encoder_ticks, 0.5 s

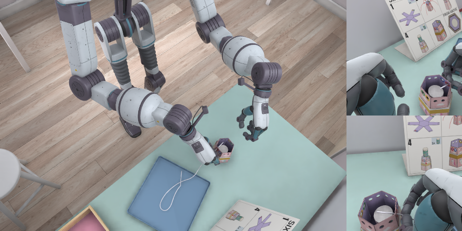R joints 23 15 -21 102 16 -66 53, 694 -69 860, 11 50 -86, 95 -31 -6, 0, tips 24 50 133, 29 64 135, 9 56 79. L joints 31 12 -14 98 33 -78 10, 703 69 916, -10 -33 -94, -96 27 1, 6, tips 24 -40 133, 26 -77 135, 8 -54 93. Torso joints 561. Base. Camera 880 -490 1932, -34 32 -88, 60 80 6
2311,2222,1813,3205,2228,1297,2657,0,24,50,133,29,64,135,9,56,79,2402,2181,1890,3158,2428,1156,2161,6,24,-40,133,26,-77,135,8,-54,93,561,0,0,2048

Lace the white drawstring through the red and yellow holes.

2305,2224,1815,3207,2235,1306,2659,0,26,59,128,30,56,130,9,56,79,2402,2181,1890,3157,2428,1157,2161,5,24,-40,133,26,-77,135,9,-54,94,562,0,0,2048
